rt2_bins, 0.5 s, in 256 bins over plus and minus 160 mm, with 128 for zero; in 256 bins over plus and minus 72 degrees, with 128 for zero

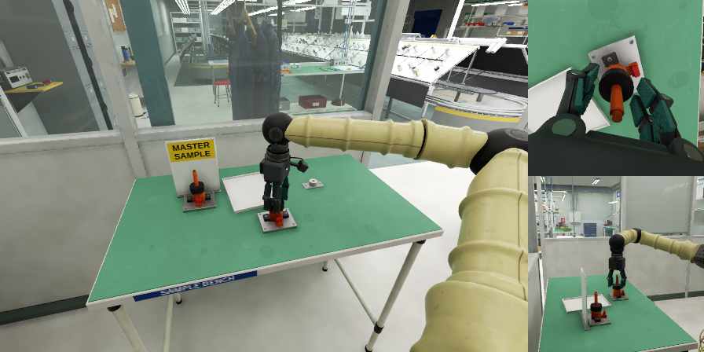R 604 -414 80, 0 0 -100, -56 83 0, 60. Camera 125 -51 531, 71 -47 -52, -55 -83 0

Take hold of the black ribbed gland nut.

0 128 128 128 128 128 128 181
